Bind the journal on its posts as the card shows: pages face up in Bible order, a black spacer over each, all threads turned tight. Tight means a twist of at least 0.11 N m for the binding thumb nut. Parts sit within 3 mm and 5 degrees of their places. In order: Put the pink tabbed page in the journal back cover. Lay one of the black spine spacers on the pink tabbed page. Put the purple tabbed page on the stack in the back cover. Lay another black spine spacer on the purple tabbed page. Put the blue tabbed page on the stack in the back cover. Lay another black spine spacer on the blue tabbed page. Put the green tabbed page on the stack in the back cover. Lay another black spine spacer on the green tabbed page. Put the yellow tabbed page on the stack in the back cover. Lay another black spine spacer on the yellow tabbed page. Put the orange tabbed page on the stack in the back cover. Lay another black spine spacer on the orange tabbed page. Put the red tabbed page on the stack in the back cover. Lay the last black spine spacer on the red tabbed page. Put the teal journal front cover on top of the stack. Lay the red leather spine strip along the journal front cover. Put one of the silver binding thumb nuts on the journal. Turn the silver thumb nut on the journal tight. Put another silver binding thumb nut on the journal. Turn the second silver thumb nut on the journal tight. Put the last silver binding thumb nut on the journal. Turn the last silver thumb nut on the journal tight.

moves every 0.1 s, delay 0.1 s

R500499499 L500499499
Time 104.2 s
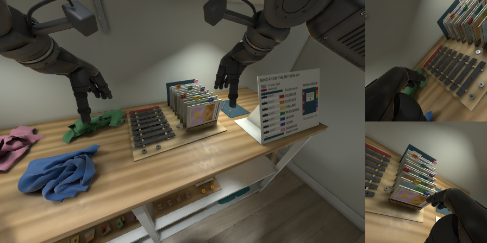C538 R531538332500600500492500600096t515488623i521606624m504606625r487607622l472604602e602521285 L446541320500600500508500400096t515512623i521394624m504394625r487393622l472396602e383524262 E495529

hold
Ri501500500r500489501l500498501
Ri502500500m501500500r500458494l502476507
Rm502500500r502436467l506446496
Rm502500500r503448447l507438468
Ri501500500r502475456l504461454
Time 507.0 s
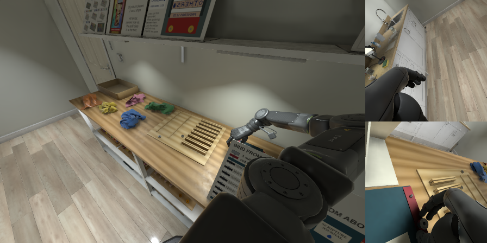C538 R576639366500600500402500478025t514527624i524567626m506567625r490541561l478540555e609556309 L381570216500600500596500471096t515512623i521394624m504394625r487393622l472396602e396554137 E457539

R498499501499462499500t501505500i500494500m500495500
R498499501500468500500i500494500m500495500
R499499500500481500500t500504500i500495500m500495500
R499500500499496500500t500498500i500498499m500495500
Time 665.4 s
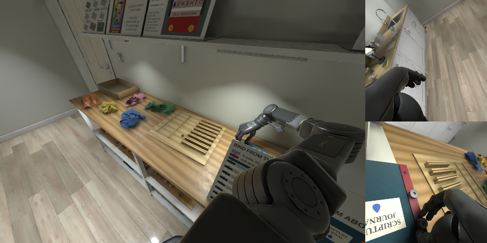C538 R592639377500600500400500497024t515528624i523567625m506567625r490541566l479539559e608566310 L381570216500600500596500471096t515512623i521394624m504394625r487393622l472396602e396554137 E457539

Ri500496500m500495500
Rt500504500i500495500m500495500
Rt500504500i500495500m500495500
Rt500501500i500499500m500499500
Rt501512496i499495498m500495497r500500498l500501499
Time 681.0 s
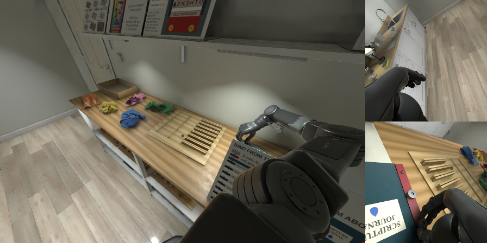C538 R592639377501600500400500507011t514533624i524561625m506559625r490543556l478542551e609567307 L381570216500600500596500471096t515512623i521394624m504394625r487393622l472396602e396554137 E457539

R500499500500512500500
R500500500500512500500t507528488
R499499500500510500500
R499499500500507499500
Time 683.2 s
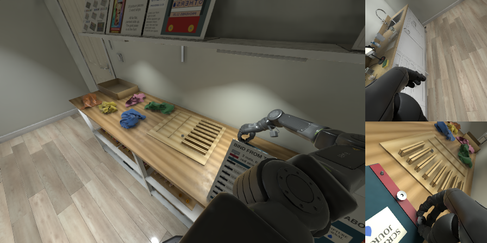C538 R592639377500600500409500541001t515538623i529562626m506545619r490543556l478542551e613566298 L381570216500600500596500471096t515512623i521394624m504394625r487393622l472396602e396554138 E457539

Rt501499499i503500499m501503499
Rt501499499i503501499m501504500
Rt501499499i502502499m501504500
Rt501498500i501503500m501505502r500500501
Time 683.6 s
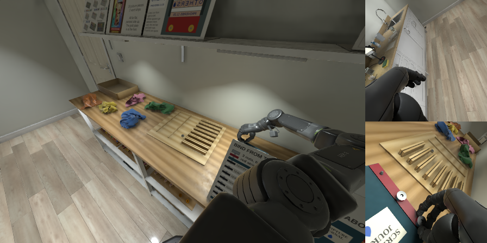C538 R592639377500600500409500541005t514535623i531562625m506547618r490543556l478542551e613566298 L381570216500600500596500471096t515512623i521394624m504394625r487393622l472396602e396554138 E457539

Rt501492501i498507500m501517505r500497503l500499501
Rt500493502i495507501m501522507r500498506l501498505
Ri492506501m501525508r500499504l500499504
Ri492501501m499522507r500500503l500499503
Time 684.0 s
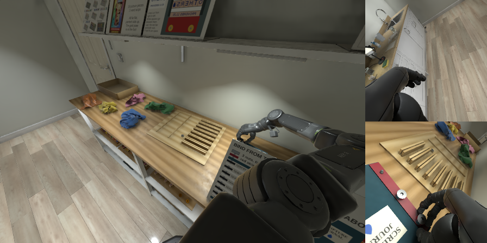C538 R592639377500600500409500541019t515529623i531569625m507556620r490540559l478541552e613566298 L381569216500600500596500471096t515512623i521394624m504394625r487393622l472396602e396554138 E457539

R498499500i493499500m499504502r500500502l501498503
R497499498i495498499m499495499l501498503
R497498497500494500500i500498499m500492498r500500502
R498498498500483500500i502498500m500495499r500500502
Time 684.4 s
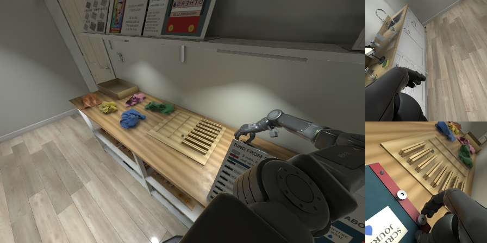C538 R592640376501600500409501541029t515527624i521570625m506572626r490540562l479538557e614566297 L381570216500600500596500471096t515512623i521394624m504394625r487393622l472396602e396554138 E457539

R498499500500474500500r500500502l500501501
R498499502500469500500i501498500r500500502
R498499502500475500500t500504500i501496500m500495500r500500502l500501501
R499499501500486500500i501495500
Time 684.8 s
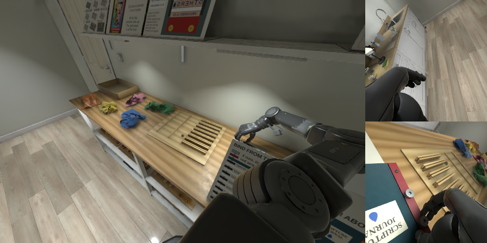C538 R591639376500600500401500511026t515527624i523568625m506567625r490540565l479539559e610567305 L381570216500600500596500471096t515512623i521394624m504394625r487393622l472396602e396554138 E457539

Rt500504500i501500500m500495500l500500501
Rt500504500i500501500m500498500
Rm501500500
Rt500504500
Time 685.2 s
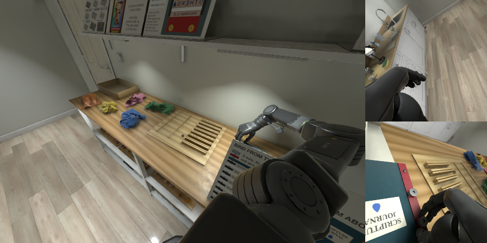C538 R591639376500600501400500499019t515532624i524568626m506564626r490540566l479539560e609566308 L381570216500600500596500471096t515512623i521394624m504394625r487393622l472396602e397554137 E457539

Rt500504500m500500499
hold
Rt500504500
Rt500504500
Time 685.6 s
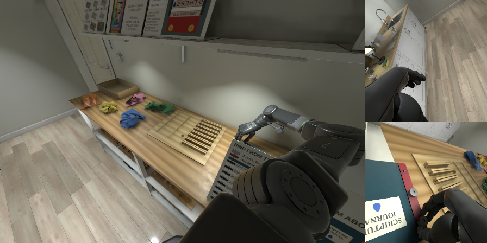C538 R591639376500600500400500499015t515537625i524568626m506565625r490540566l479539560e609566308 L381570216500600500596500471096t515512623i521394624m504394625r487393622l472396602e396554137 E457539

Rt500500499i500498500
Rt501509496i499493498m500494498r500500498l500500499
Rt502519492i498488497m500489496r500500497l501500497
Rt503526488i498485495m500486494
Rt503525489i498486496r500500497l501501497
Rm499488495r500500497l501500497
hold
Rr500500497l500500498
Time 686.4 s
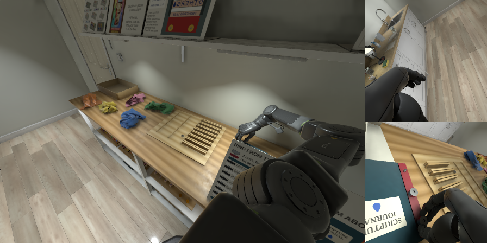C538 R591639376500600500400500499011t515539623i524566625m506563625r490540562l479539556e609566308 L381569216500600500596500471096t515512623i521394624m504394625r487393622l472396602e396554137 E457539

Rt503521491i498488497m500490496l500500498
Rt503516494i498491498m500492497r500500497l500500498
Rl500501498
Rr499501498
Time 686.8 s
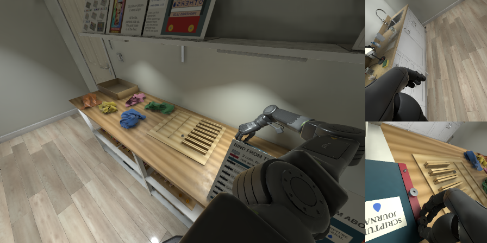C538 R591639376500600500400500499011t515538623i524566625m506563625r491540559l479539553e609566308 L381569216500600500596500471096t515512623i521394624m504394625r487393622l472396602e396554137 E457539

hold
hold
R498499500500502499500r500501499l500501499
R498499500500505499500
R499499500500508500500
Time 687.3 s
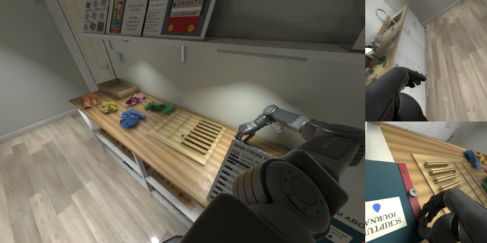C538 R591639376501600500400501501012t515538624i524566625m506563625r490541557l478541551e609566308 L381569216500600500596500471096t515512623i521394624m504394625r487393622l472396602e396554137 E457539

R499499500500510500500i499491497r500502499l500501500
R499499500500511500500t503520492i499489497m500491496
R499499500500512500500t504522490i498488496m500489495
R499499500500512500500t505525489i498488496m500488495
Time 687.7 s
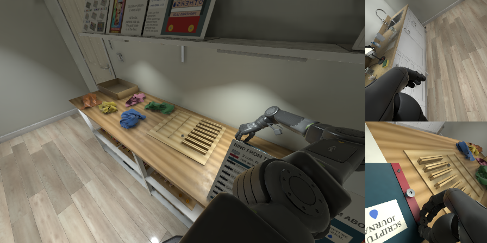C538 R591639376501600500401501514011t514538624i524565625m506563625r490543556l478542551e610567305 L381570216500600500596500471096t515512623i521394624m504394625r487393622l472396602e396554138 E457539

R499499500500512500500
R498499500500512500500t507524489
R498499500500512499500t507524489
R498499500500512499500
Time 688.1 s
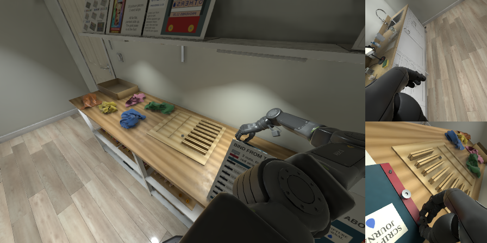C538 R591639376500600500405500531009t513539623i524565625m506561624r490543556l478542551e612567300 L381569216500600500596500471096t515512623i521394624m504394625r487393622l472396602e396554137 E457539

R498499500500512500500
R498499500500511500500t508523490i497487496m500491496
R499499500501511500500
R499499500501509500500t510523490
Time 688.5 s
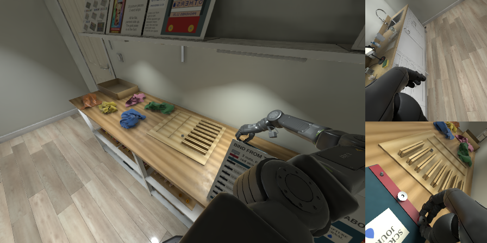C538 R591640376501600499411501545009t511540623i525565625m506561624r490543556l478542551e614566297 L381570216500600500596500471096t515512623i521394624m504394625r487393622l472396602e396554138 E457539

R499499500500506500500
R499499501500504500500
R499499500500499500500t511524489
hold
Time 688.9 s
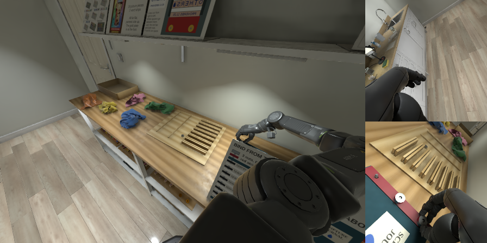C538 R591639376500600500414500551008t511540623i525565625m506561624r490543556l478542551e615565294 L381570216500600500596500471096t515512623i521394624m504394625r487393622l472396602e396554138 E457539

R498499500t512523489i497486495
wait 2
R498499500500501499500t513524489
R498499500500503499500
R498499499500505500500
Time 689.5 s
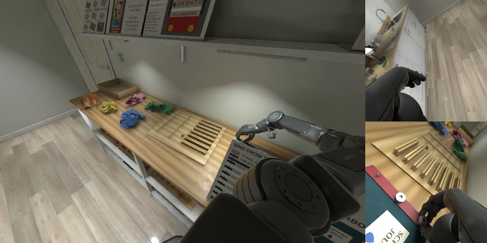C538 R591640376500600500413500550008t512540623i525565625m506561624r490543556l478542551e614565295 L381569216500600500596500471096t515512623i521394624m504394625r487393622l472396602e396554138 E457539

R498499499500506500500
R498499500500505500500
R498499500500504500500t515524489i496485495
hold
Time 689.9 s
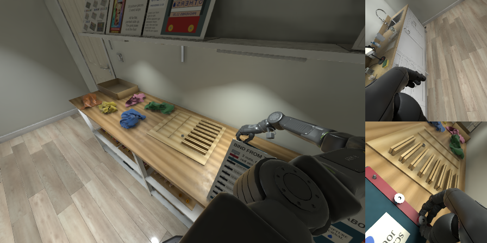C538 R591640376500600500417500555008t512540623i525565625m506561624r490543556l478542551e615565293 L381569216500600500596500471096t515512623i521394624m504394625r487393622l472396602e396554138 E457539

hold
R499499500500500500500
hold
Rt516525488
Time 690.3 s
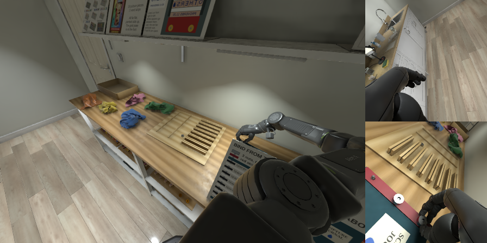C538 R591640376500600500417500556009t512540623i525566625m506560624r490543556l478542551e615565293 L381569216500600500596500471096t515512623i521394624m504394625r487393622l472396602e396554138 E457539

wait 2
R498499500t511516494i497489497m499494498
Rt503504499i499497499m500499499
Rt500499500i500501500m500501500
Rt500499500i500502500m501502500
Rt501498500i500502500m500502500
Rt501498500i500502500m500503500
Rt502491500i500505500m500507500r500499502l500499501
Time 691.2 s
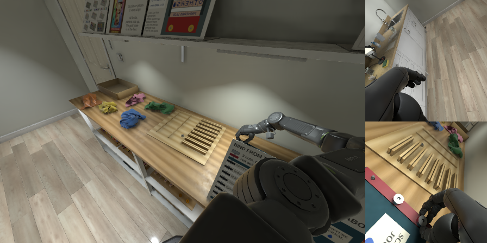C538 R591640376500600500417500556014t511537623i525568625m506562624r490543556l478542551e615565293 L381570216500600500596500471096t515512623i521394624m504394625r487393622l472396602e396554138 E457539

Rt503488500i499504500m500506501r500497503l501498505
Rt503490501i499501500m500503501r500499505l500499503
Rt502495501i499498500r500499503l501498506
Ri499496500r500501505
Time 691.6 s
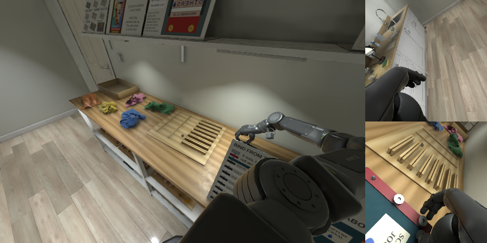C538 R591640376500600500417500556029t514526624i525572625m506568625r490541559l478540554e615565293 L381570216500600500596500471096t515512623i521394624m504394625r487393622l472396602e396554138 E457539

Rr500499505
Rl500500502
Rr500499503
hold
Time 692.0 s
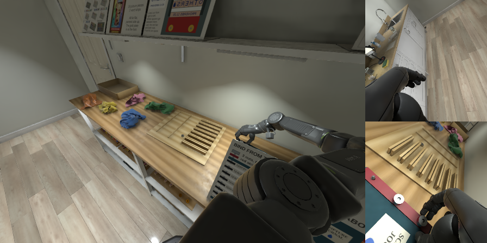C538 R591640376500600500418500557028t515525624i524569625m506568625r490540565l479539559e615565293 L381570216500600500596500471096t515512623i521394624m504394625r487393622l472396602e396554138 E457539

hold
R499494500
R499487500m500501500
R495476501500502500500
R489467503500506500500
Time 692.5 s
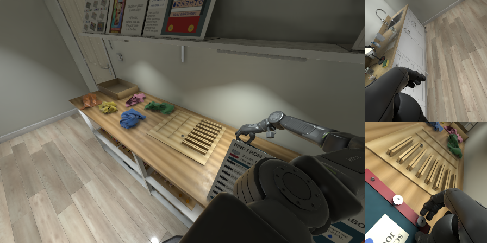C538 R591637376500600500417500556028t515525624i524568625m506568625r490540566l478539559e615564292 L381570216500600500596500471096t515512623i521394624m504394625r487393622l472396602e396554138 E457539

R480471505500512500500
R473484507500517499500
R468495509500519499500
R466500510500520500500
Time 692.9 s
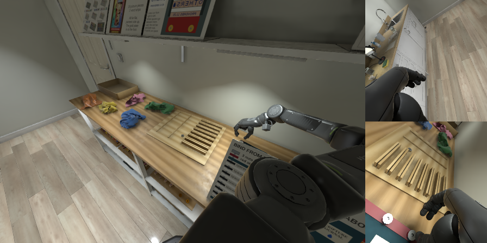C538 R585628377500600500427500568029t515525624i524568625m506569625r490540566l478539559e616557291 L381570216500600500596500471096t515512623i521394624m504394625r487393622l472396602e396554138 E457539

R466502510500520500500
R466502509500520500500
R466503508500519501500e491486521
R465503507500518501500e493500518
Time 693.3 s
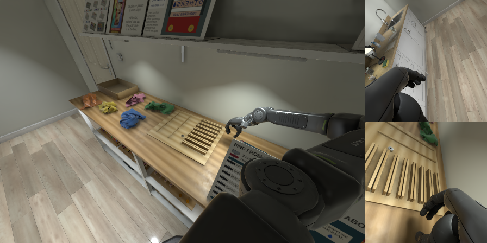C538 R572628381501600499448501585029t515525624i524568625m506569625r490540566l478539559e614547298 L381570216500600500596500471096t515512623i521394624m504394625r487393622l472396602e396554138 E457539

R465502509500519501500
R464502510500520500500
R463502511501521500500
R462502512501521500500
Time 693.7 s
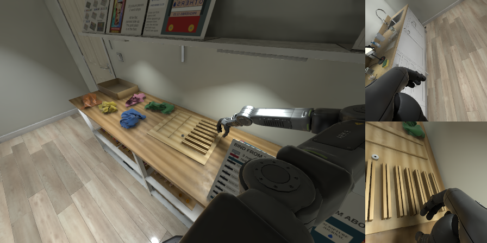C538 R556630385500600499475501597029t515525624i524568625m506569625r490540566l478539559e609550309 L381569216500600500596500471096t515512623i521394624m504394625r487393622l472396602e396554138 E457539

R462502512501521500500
R461502511500521499500
R461502510500521499500
R462503510500521500500
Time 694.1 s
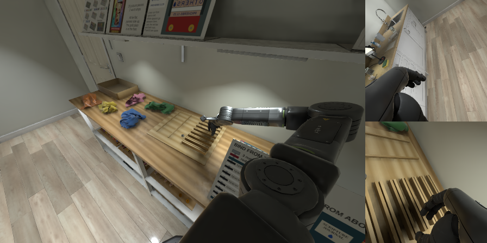C538 R543631388500600500500500600029t515525624i524568625m506569625r490540566l478539559e603555320 L381569216500600500596500471096t515512623i521394624m504394625r487393622l472396602e396554138 E457539

R462503510500521500500
R463503510500520500500
R463503510500520500500
R464503510500520499500e455509530
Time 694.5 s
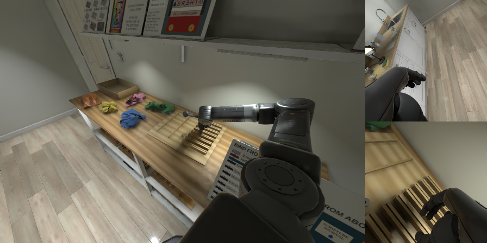C538 R528632392500600500529500596029t515525624i524568625m506569625r490540566l478539559e589559334 L381569216500600500596500471096t515512623i521394624m504394625r487393622l472396602e397554137 E457539

R464503510500520499500e452506528
R464503509500520500500
R465504509500520500500
R467506508500520500500
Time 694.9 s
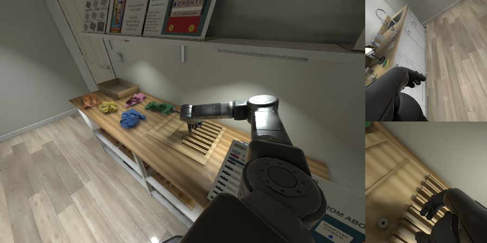C538 R514633396500600500554500584029t515525624i524568625m506569625r490540566l478539559e570563345 L381570216500600500596500471096t515512623i521394624m504394625r487393622l472396602e397554137 E457539

R471510508500518499500
R477518506500514500500
R484522504500510500500
R493519502
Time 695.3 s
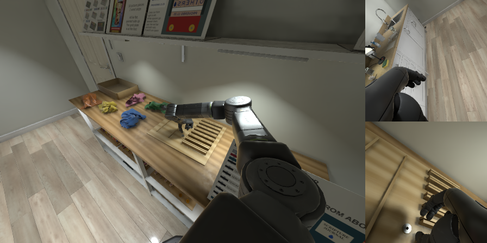C538 R502638399500600499573500568029t515525624i524568625m506569625r490540566l478539559e553567350 L381570216500600500596500471096t515512623i521394624m504394625r487393622l472396602e397554137 E457539

R497512501
R500506500
hold
hold
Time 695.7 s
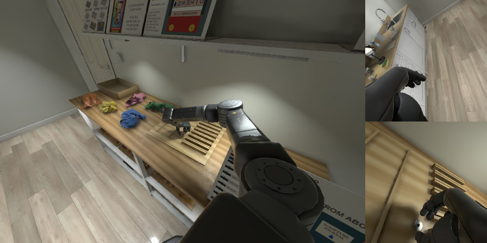C538 R500644400500600499576500565029t515525624i524568625m506569625r490540566l478539559e548571351 L381570216500600500596500471096t515512623i521394624m504394625r487393622l472396602e397554137 E457539

hold
hold
R500499500500501500500
R501499500
hold
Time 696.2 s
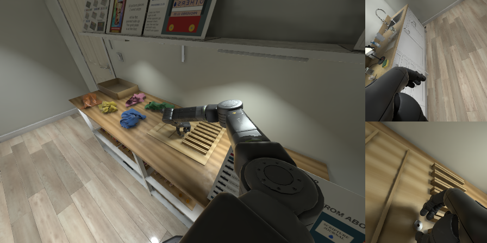C538 R500644400500600500577500564029t515525624i524568625m506569625r490540566l478539559e548571351 L381570216500600500596500471096t515512623i521394624m504394625r487393622l472396602e397554137 E457539

hold
R501499500
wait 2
R500502500
R500506500
R500510500500499500500
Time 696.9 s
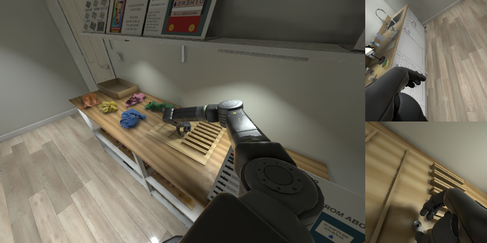C538 R500644400500600500577500564029t515525624i524568625m506569625r490540566l478539559e548571351 L381570216500600500596500471096t515512623i521394624m504394625r487393622l472396602e397554137 E457539

R500512500
R500511499
R500508500
hold
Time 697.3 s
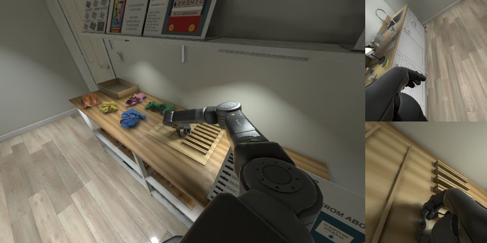C538 R500649400500600499576500565029t515525624i524568625m506569625r490540566l478539559e547573350 L381570216500600500596500471096t515512623i521394624m504394625r487393622l472396602e397554137 E457539

hold
hold
Rt500505500i500496500m500495500
hold
Rt500505500i500496500
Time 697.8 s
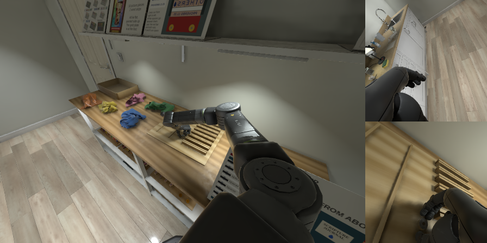C538 R500649400500600500576500565027t515526624i524568625m506568625r490540566l478539559e547573350 L381570216500600500596500471096t515512623i521394624m504394625r487393622l472396602e397554137 E457539

Rt500505500i500495500m500495500
Rt500504500m500495500
Rt500505500i500495500m500495500
Rt500501500i500495500m500501500
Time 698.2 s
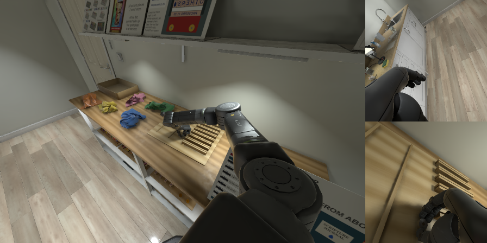C538 R500649400500600500576500565016t515531625i524562625m506561626r490540566l478539559e547573350 L381570216500600500596500471096t515512623i521394624m504394625r487393622l472396602e397554137 E457539

Rt501504499i500499500m500499499
Rt501509497i499498499m500496498r500500498l500500499
Rr500500497l501500497
Ri499496499m500495499
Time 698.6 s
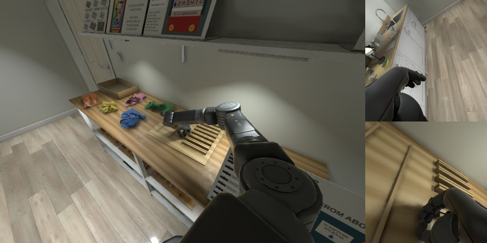C538 R500649400500600500576500565014t515532625i524561626m506561625r490540566l478539559e547573350 L381570216500600500596500471096t515512623i521394624m504394625r487393622l472396602e397554137 E457539

Rr500500497
Rr500500497l500500498
Ri499496498l500500498
Rr500500497l500501498
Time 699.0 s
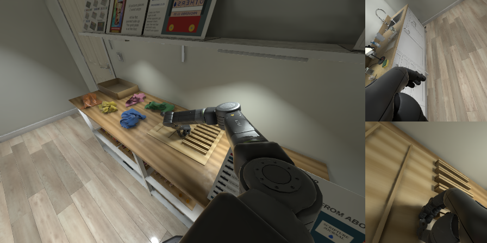C538 R500649400500600500576500565013t515533624i524561626m506561626r490540562l479539556e547573350 L381570216500600500596500471096t515512623i521394624m504394625r487393622l472396602e397554137 E457539

R500499499
R501494499501499500500t500508498m500495498r500501498l500501498
R502487499501497500500
R504481499500492500500
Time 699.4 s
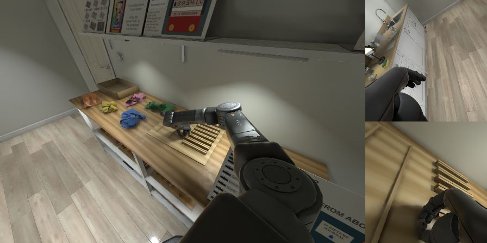C539 R501648400500600500575500566013t515532624i523560625m507561626r491540559l479540553e548573350 L381570216500600500596500471096t515512623i521394624m504394625r487393622l472396602e397554137 E457539

R506479497500486500500r499501498l500501499e521486499
R508483496500483500500l500501499e526485497
R509487495500481500500t500509498
R509491495499480500500r500501499
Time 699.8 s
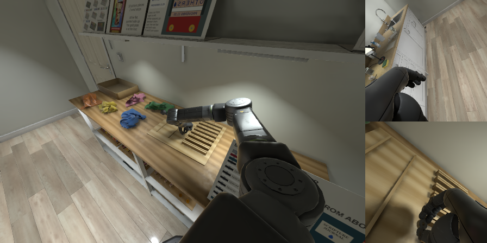C538 R503641399500600500561500579013t515532624i523560625m507560626r490541557l478541552e555568350 L381570216500600500596500471096t515512623i521394624m504394625r487393622l472396602e397554137 E457539

R509492495499480501500l500500499
R509494495500480501500r500501499
R509494495500481500500r500501499
R510495495500481500500t500510497
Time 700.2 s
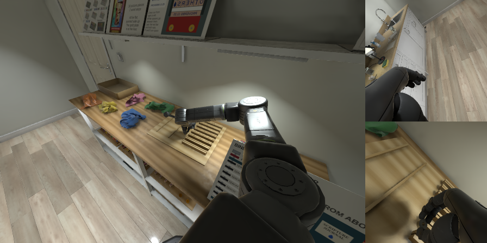C538 R506638397500600500537500593013t515532625i523560625m507561626r490542556l478541551e566565347 L381570216500600500596500471096t515512623i521394624m504394625r487393622l472396602e397554137 E457539

R510494495500480500500
R510495494500480500500i500496499m499494497
R510495493500480501500
R510495494500480501500i499495499
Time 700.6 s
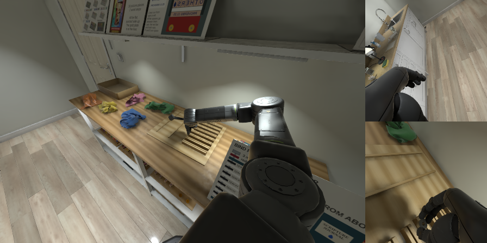C538 R510637394500600500510500599013t515533624i524560625m506560625r490543556l478541551e576563342 L381570216500600500596500471096t515512623i521394624m504394625r487393622l472396602e397554137 E457539

R510494494500480500500t500510497
R510494493500481500500
R511495493500481500500
R511495493499480501500
